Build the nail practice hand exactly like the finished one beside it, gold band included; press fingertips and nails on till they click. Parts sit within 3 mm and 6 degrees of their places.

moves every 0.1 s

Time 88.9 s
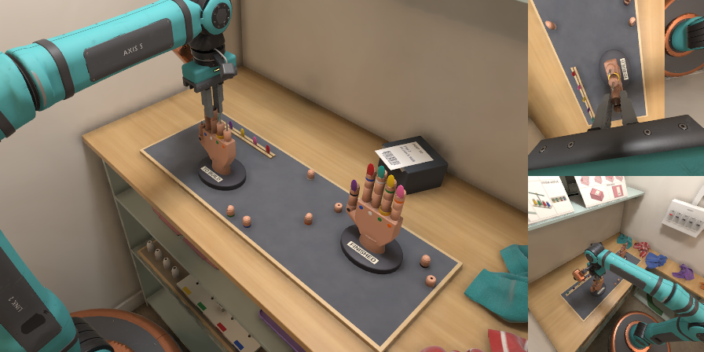C542 R471646464500600500428500431016

hold
hold
R499499500500500500510
hold
hold
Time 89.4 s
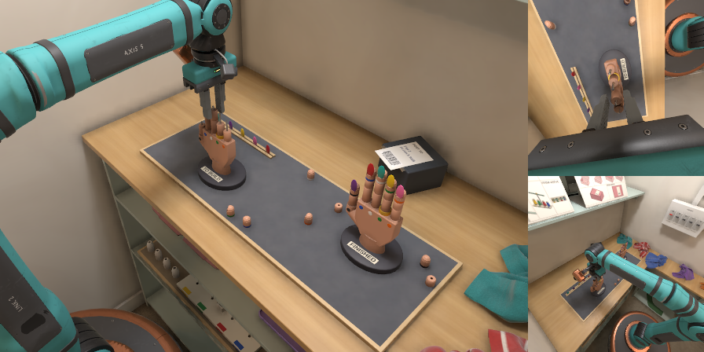C542 R471646464500600500428500431026

R499499499
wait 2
R499490499
R500480498
R502464496500501500500
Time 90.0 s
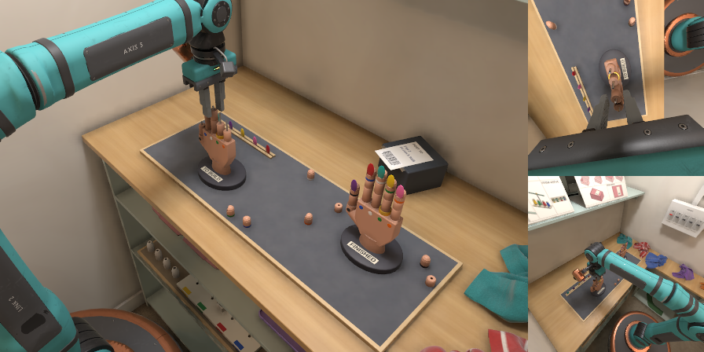C542 R471644464500600500428500431026

R505453490500501500505
R512455479500502500500
R521466466500503500500
R533480451500505500500
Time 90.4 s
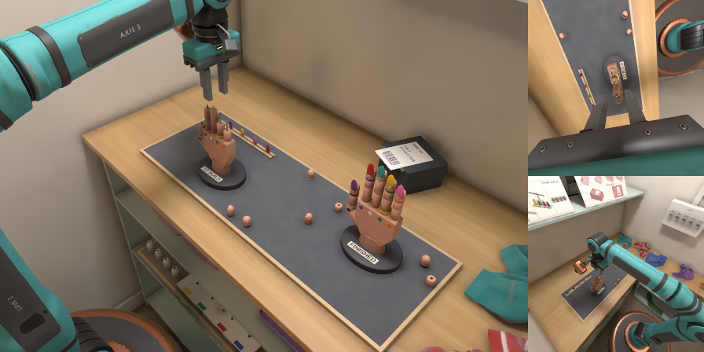C542 R475631459500600500427500432031

R542490440500506500500
R548496434500507499500
R551498433499507499500
R554499434499507499500
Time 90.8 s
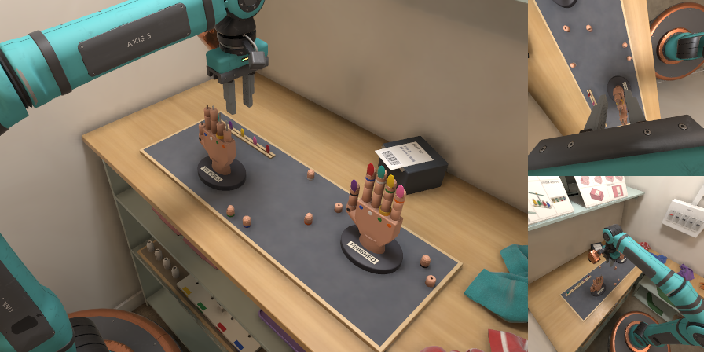C542 R489629439500600501422500437031

R557500436499507500500
R559500438499507500500
R561500440499507499500
R563500443499507499500
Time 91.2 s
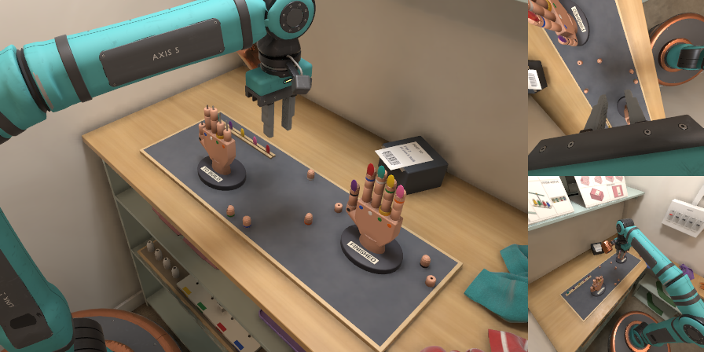C542 R508629420499600501417500444031

R565500445499508499500
R567500448499508499500
R569500450499507499500
R571501453499507499500
